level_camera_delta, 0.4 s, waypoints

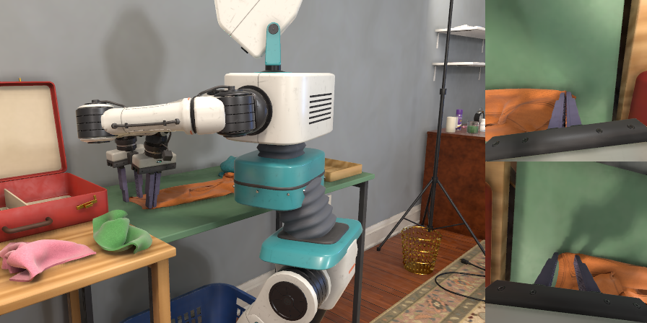R -370 405 1376, 4 100 9, 73 -9 68, 40. L -289 403 1285, -15 98 15, -73 -1 -68, 4. Base. Camera 421, 0 20 98, 100 0 0

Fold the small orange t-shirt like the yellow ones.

R502505502500500500490 L501505500500500499502 B500500500
